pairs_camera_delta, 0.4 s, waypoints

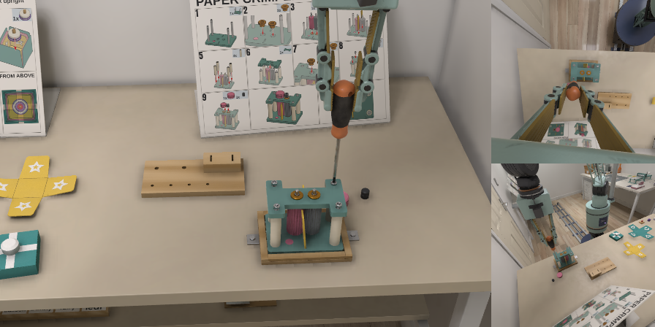R 154 -111 1055, 1 78 63, -100 -3 5, 33. Base. Camera 869, 0 -77 -63

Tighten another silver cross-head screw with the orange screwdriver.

position x=+0 y=+4 z=+2 rotation rx=-0.2 ry=+7.0 rz=+6.0 grip=-10 | base forward=+0 left=+0 turn_left=+0.0
